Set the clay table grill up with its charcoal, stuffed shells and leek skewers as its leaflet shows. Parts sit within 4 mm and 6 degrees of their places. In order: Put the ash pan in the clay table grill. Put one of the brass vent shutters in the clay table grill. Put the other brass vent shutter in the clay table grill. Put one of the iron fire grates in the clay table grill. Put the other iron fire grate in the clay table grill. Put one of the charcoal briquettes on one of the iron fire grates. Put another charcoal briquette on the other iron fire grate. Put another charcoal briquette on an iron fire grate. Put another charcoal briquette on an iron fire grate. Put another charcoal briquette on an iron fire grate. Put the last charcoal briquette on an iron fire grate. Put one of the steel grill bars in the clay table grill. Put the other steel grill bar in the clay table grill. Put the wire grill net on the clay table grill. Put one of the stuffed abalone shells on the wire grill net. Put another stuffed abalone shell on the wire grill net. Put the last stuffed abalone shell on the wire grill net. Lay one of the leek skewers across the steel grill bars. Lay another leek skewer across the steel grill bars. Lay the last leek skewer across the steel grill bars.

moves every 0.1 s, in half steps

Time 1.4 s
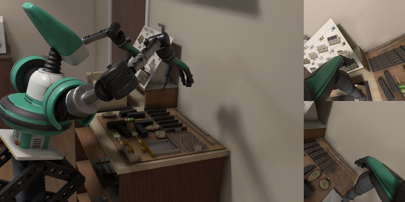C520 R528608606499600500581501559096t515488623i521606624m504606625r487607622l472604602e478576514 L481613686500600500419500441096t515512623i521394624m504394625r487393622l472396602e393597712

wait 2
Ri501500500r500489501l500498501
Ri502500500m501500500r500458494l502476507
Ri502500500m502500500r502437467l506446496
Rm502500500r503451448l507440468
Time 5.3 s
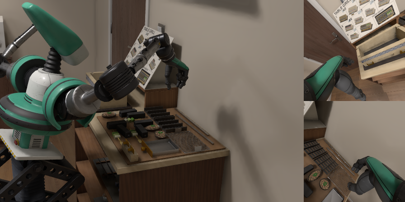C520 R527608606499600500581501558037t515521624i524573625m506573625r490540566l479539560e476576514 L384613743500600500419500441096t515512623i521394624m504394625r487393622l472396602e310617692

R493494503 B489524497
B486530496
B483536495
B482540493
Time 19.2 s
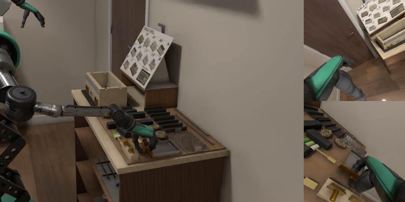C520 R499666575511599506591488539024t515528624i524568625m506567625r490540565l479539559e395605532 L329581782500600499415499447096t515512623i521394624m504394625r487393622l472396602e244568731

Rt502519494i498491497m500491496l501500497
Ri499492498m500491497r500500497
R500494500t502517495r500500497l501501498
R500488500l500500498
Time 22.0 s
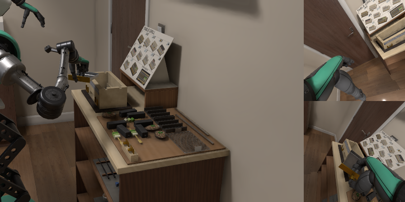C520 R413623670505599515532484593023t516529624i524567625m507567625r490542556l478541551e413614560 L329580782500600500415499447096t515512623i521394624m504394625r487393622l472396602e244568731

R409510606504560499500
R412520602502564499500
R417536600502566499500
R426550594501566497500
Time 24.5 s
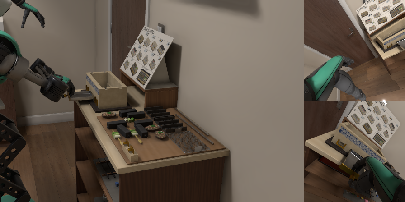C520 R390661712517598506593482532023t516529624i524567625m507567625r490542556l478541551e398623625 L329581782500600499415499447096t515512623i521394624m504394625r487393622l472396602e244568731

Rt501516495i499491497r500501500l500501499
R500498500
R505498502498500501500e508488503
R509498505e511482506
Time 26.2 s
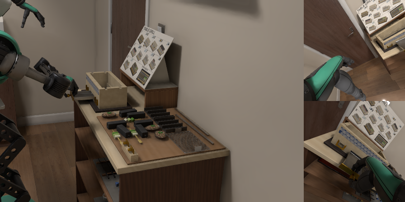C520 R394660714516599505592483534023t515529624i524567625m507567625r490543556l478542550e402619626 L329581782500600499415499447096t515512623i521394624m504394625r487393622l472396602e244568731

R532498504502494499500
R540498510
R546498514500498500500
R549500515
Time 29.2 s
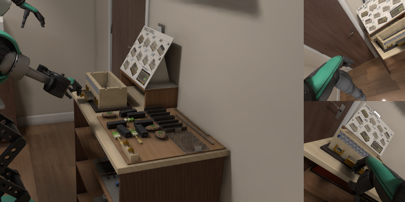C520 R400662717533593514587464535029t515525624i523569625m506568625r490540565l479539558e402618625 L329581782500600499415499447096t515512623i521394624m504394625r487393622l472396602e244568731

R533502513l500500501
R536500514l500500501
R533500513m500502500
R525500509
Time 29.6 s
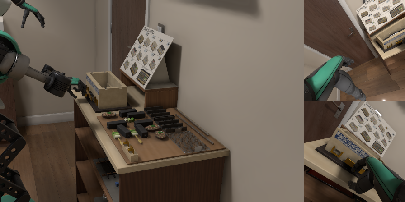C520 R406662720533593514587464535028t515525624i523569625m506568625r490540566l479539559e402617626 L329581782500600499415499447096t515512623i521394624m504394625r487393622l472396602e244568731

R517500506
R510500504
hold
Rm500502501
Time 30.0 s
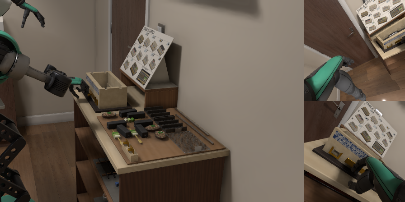C520 R409662721533593514587464535029t515525624i523569625m506569625r490540566l479539559e403617626 L329581782500600499415499447096t515512623i521394624m504394625r487393622l472396602e244568731

hold
R502500499
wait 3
R500498500e503494503
R495494498e505492502
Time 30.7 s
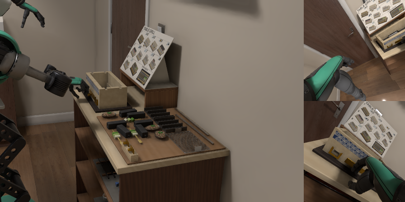C520 R409662721533593514587464535029t515525624i523569625m506569625r490540566l479539559e403617626 L329581782500600499415499447096t515512623i521394624m504394625r487393622l472396602e244568731

R490484496m500503501
R484464493m500501500
R484440493m500499499
R488418496
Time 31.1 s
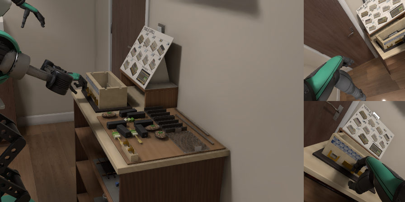C520 R406656720533593514587464535030t515525624i523569625m506571625r490540566l479539559e404615626 L329581782500600499415499447096t515512623i521394624m504394625r487393622l472396602e244568731

R495410498e516466509
R500424500m500499500
R502448499
R500474500
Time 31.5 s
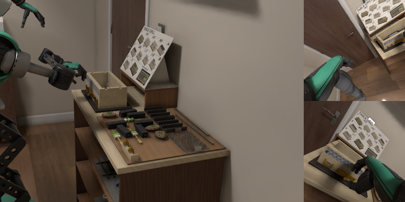C520 R406640719533593514587464535029t515525624i523569625m506569625r490540566l479539559e407609627 L329581782500600499415499447096t515512623i521394624m504394625r487393622l472396602e244568731

hold
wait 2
Rt499498501i500502501
Rt499491502i499511502m499492496
Rt499479502i496523502m499481479
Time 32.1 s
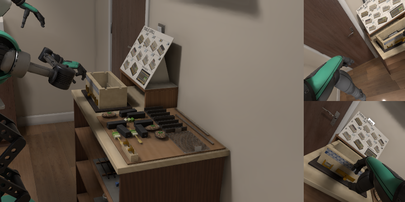C520 R406640720533593514587465535033t515522625i523573627m506567624r490540566l479539559e407609627 L329581782500600499415499447096t515512623i521394624m504394625r487393622l472396602e244568731

Rt500470499i494529498m500476461
Rt501473497i494524496m501485459
Rm501495477
Ri498505498m501498491
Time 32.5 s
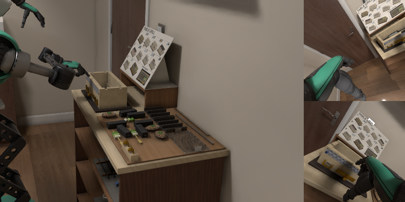C520 R406640720533593514587465535070t515489623i516605624m506544579r490540566l479539559e407609627 L329581782500600499415499447096t515512623i521394624m504394625r487393622l472396602e244568731

Rm500500495
hold
hold
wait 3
R501498497i500498501
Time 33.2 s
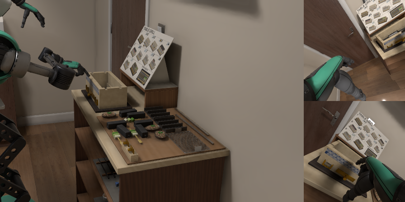C520 R406640720533593514587465535071t515488623i516606623m506544574r490540566l479539559e407609627 L329581782500600499415499447096t515512623i521394624m504394625r487393622l472396602e244568731

R507492484498496501500t500505501i500487502
R517486467494490500500t500511501i500482502
R534482435489480500500t500512501i500485501
R551482406485472500500t500513500i500488500e566482390
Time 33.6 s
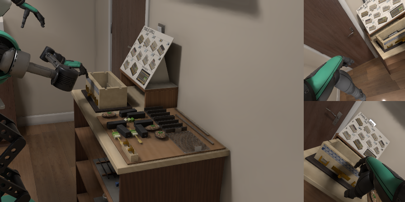C520 R410638711532594512583467545050t516500624i516587626m506544574r490540566l479539559e412609620 L329581783500600499415499447096t515512623i521394624m504394625r487393622l472396602e244568731

R561488383483466500500t499512500i499489500e568474358
R562494376482464499500t499512500i499489500e555470342
R563500373481464497500t500512500i500488500e536468332
R563502373481464495500t500511500i500488500e515460328
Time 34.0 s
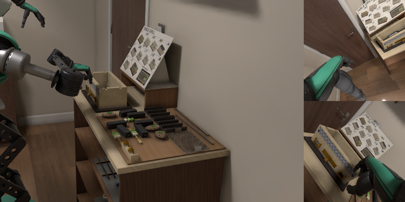C520 R423637686531595508568472567028t515515624i515573626m506544574r490540566l479539559e423603590 L329581782500600499415499447096t515512623i521394624m504394625r487393622l472396602e244568731

R563506373481464495500t500509500i500494500e495454327
R563508373481464495500t500509500i500495500e475450331
R563512373483464494500t500499500i500496499e457448338
R562512374484464491500t501505499i501490498m500500499r500500499l500500499
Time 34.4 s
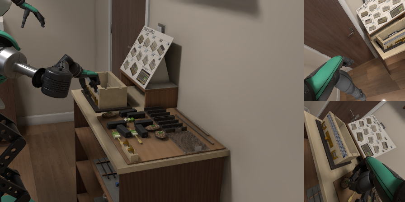C520 R435639661534594504548479585017t515522625i515565625m506544574r490540566l479539559e419594557 L329581782500600499415499447096t515512623i521394624m504394625r487393622l472396602e244568731

R562514374486464491500t500504500i500499500m500500501r500499500l500500501
R562514374485464489500m500500501
R561514372485464489500t500501500i500502500l500500501
R560516375487464488500t500502500i500502500
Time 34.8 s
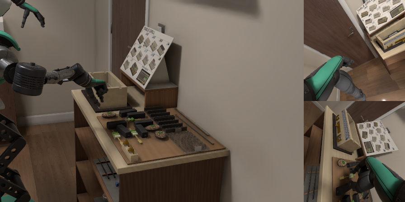C520 R447642636540592504523486596012t515526624i516564625m506544575r490540566l478539560e404584533 L329581782500600499415499447096t515512623i521394624m504394625r487393622l472396602e244568731

R557516384488466487500r500501500
R553516395490470487500
R549514403491472488500
R546514406491472488500
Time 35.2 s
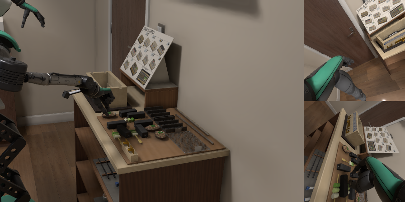C520 R457644618546589507504490599011t515528624i516566625m506544575r490540566l478539560e391578523 L329581782500600499415499447096t515512623i521394624m504394625r487393622l472396602e244568731

R546514406493472488500
R547516402493472488500
R551516396494470485500e483510490
R552518393496466484500
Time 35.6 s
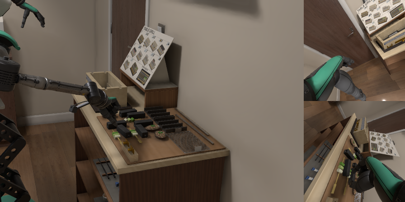C520 R468648595552584514482496598011t515528624i516566625m506544575r490540566l478539560e387577521 L329581782500600499415499447096t515512623i521394624m504394625r487393622l472396602e244568731

R553520390497466482500
R548520399496470484500
R537514425497478488500
R523508456497486493500
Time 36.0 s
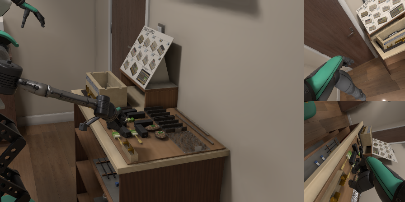C520 R477651578556579523464499593011t515528624i516566625m506544575r490540566l478539560e388579521 L329580782500600499415499447096t515512623i521394624m504394625r487393622l472396602e244568731

R510504481499494496500
hold
hold
hold
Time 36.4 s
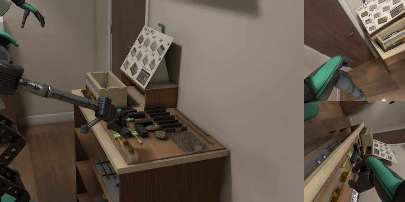C520 R478651577557579523462500593011t515528624i516566625m506544575r490540566l478539560e389580522 L329581782500600499415499447096t515512623i521394624m504394625r487393622l472396602e244568731

R500510500
R502520499501498502500
R503536501
R503542501
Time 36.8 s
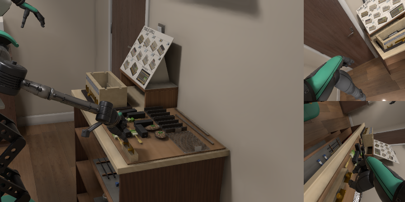C520 R478656577556579524461499592011t515528624i516566625m506544575r490540566l478539560e391580523 L329581782500600499415499447096t515512623i521394624m504394625r487393622l472396602e244568731

R500536500
R499522498
R498510501
hold
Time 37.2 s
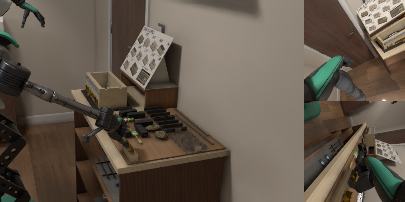C520 R478660577556579524461499592011t515528624i516566625m506544575r490540566l478539560e393581524 L329581782500600499415499447096t515512623i521394624m504394625r487393622l472396602e244568731

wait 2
Rt500503500i500498500
Rt500505500i500496500
Rt500505500i500496500
Rt500505500i500495500
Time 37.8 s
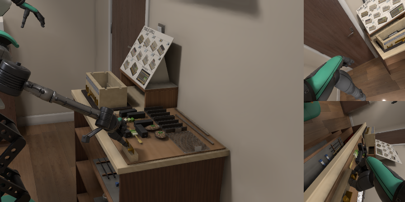C520 R478660577556579524461499592007t515531624i516563625m506544575r490540566l478539560e393581524 L329581782500600499415499447096t515512623i521394624m504394625r487393622l472396602e244568731

Rt500504500i500495500
Rt499504500i500495500
Rt500501500i501495500
Rt501505498i501495498m500500499r500500499l501500499
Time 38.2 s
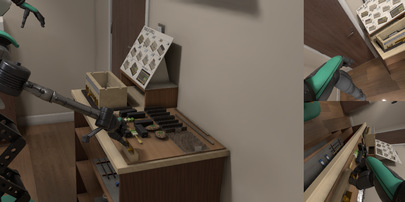C520 R478660577556579524461499592001t515535625i516559626m506544575r490540566l478539560e393581524 L329581782500600499415499447096t515512623i521394624m504394625r487393622l472396602e244568731

Rt501510496i501490496m500500497r500500497l501500497
Rt501515495i502487495
R500498500m500500497r500500497l501500497
R500492500m500500497r500500497l501501497
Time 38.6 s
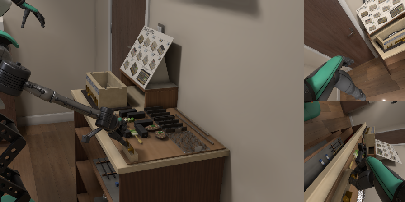C520 R478660577556579524461499592000t515536624i516557625m506544572r490540563l479539557e393581524 L329581782500600499415499447096t515512623i521394624m504394625r487393622l472396602e244568731

R500482500i502487495m500500497r500500497
R500462500m500500497r500500497l500500498
R499446503t502513496m500500497r500500497l500500498
R491436514
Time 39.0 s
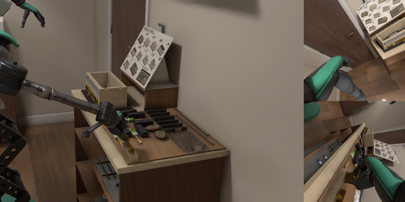C520 R478654577556579524462499592000t515536624i516557625m506544568r490540559l479539554e390580523 L329581782500600499415499447096t515512623i521394624m504394625r487393622l472396602e244568731

R481438533m500500497r500501498l500501498
R467450563
R455464591m500500497r500501498
R445476610500502500500
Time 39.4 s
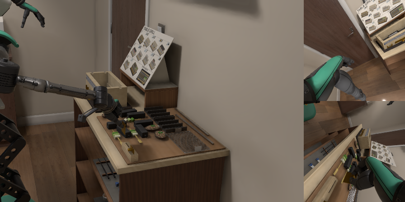C520 R472644588556579524462500592000t515536624i516557625m506544565r490541557l479540552e386578520 L329580782500600499415499447096t515512623i521394624m504394625r487393622l472396602e244568731

R442482618m500501498r499501499l500501499
R443486620502502499500
R443488622503502501500
R445488621501504502500r500502499
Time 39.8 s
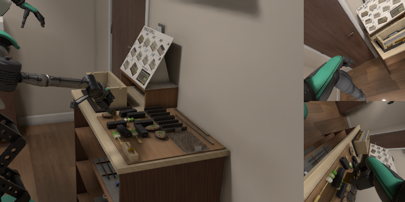C520 R461641612557579523463500593000t515536624i516557625m507545563r490542556l478541551e389577522 L329581782500600499415499447096t515512623i521394624m504394625r487393622l472396602e244568731

R446486623500504500500
R448484624502504499500
R448482624502504499500
R450478623e571522558
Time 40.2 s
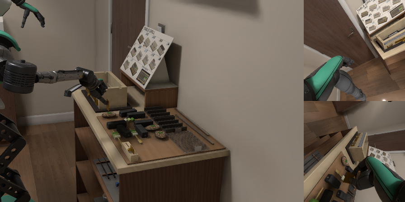C520 R450638636557579521466500594000t515536624i516557625m507545563r490543556l478541551e400581529 L329581782500600499415499447096t515512623i521394624m504394625r487393622l472396602e244568731

R452476623500504500500e574522572
R454474622e575522584
R450478621e570526595
R451476621e565522603
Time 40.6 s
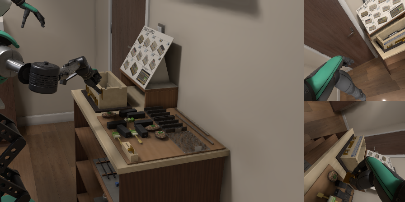C520 R442634658558579520467500595000t515536624i516557625m507545563r490543556l478541551e414586545 L329581782500600499415499447096t515512623i521394624m504394625r487393622l472396602e244568731

R452478623e558520619
R452480623499500498500e550518624
R450480623497498497500e539512635
R448482622494498496500e527506642
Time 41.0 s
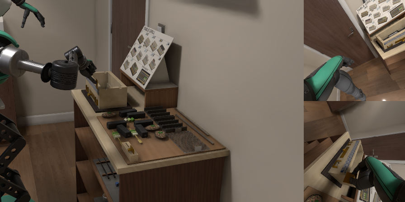C520 R431630685558579519467501594000t515536624i516557625m507545563r490543556l478541551e425589570 L329581782500600500415499447096t515512623i521394624m504394625r487393622l472396602e244568731

R446486623491496495500e515500645
R446492623491496495500e500496646
R446498623491496495500
R448506622491496495500
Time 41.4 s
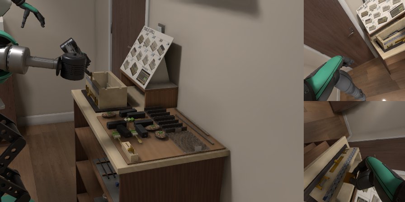C520 R420628710561578515466508594000t515536624i516557625m507545563r490543556l478541551e425589600 L329581782500600499415499447096t515512623i521394624m504394625r487393622l472396602e244568731

R447516620490496496500
R451528619490496496500
R454540616491498495500e433504622
R460558604491498495500e425510608
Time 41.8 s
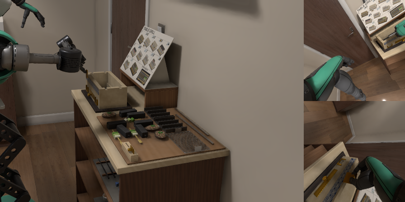C520 R411631731562577511464515592000t515536624i516557625m507545563r490543556l478541551e415589626 L329581782500600499415499447096t515512623i521394624m504394625r487393622l472396602e244568731

R469566590493498494500
R480560564494498496500
R490546539
R499526518
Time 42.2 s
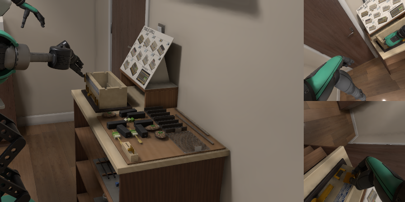C520 R405643748565576507464522591000t515536624i516557625m507545563r490543556l478541551e401592641 L329581783500600499415499447096t515512623i521394624m504394625r487393622l472396602e244568731

hold
hold
hold
hold
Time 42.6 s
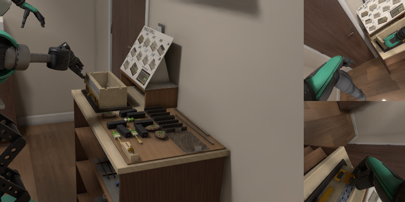C520 R405645748565576508464521591000t515536624i516557625m507545563r490543556l478541551e400593641 L329581782500600499415499447096t515512623i521394624m504394625r487393622l472396602e244568731

R509504501503498497500
R515510500504496494500
R518514501
R514514503
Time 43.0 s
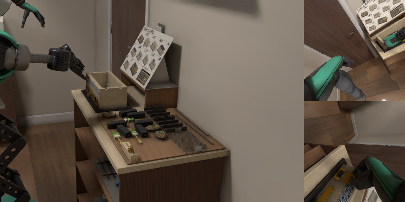C520 R407647749567574510463521591000t515536624i516557625m507545563r490543556l478541551e401594640 L329581782500600499415499447096t515512623i521394624m504394625r487393622l472396602e244568731

R508514503502500499500
R503512501503500501500
R502510499510500503500
R501508497516500507500
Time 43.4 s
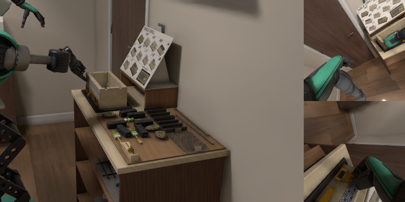C520 R408649749566574512463518591000t515536624i516557625m507545563r490543556l478541551e401596640 L329581782500600499415499447096t515512623i521394624m504394625r487393622l472396602e244568731

R502508495518500508500
R504508494518500508500
R504510494516500507500
R503514492513500506500
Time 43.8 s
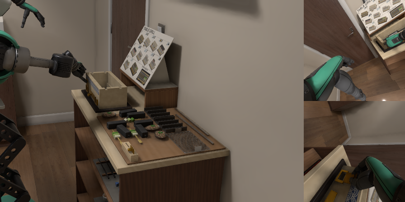C520 R409651749562575521462505592000t515536624i516557625m507545563r490543556l478541551e405599635 L329580782500600499415499447096t515512623i521394624m504394625r487393622l472396602e244568731

R504520494510500503500
R503520497507500501500e506510489
R501520497
R502514499
